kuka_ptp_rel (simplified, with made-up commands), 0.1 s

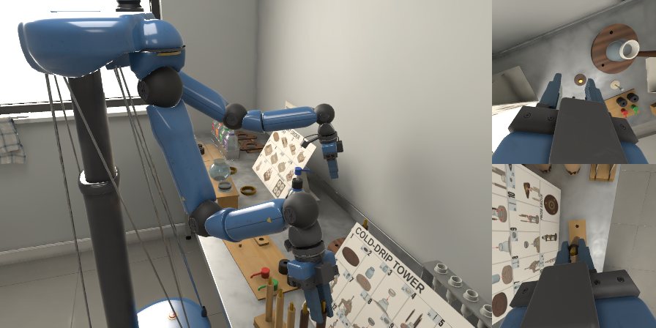R joints 59 20 103 -6 -100 14, 333 -681 226, 11 -37 -92, -96 -26 -1, 19. L joints -27 54 47 2 -86 -3, 695 -101 250, 21 -14 -97, -50 -87 1, 48. Torso joints 738. Base. Camera -7 -1201 824, 28 87 -40, 95 -31 1

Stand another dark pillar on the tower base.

R: PTP_REL {A1 -0.58, A2 1.44, A3 1.65, A4 -0.19, A5 -1.06, A6 -0.16}
R: GRIP(0.0)
L: PTP_REL {A1 0.01, A2 0.02, A3 -0.05, A4 0.01, A5 0.03, A6 -0.01}
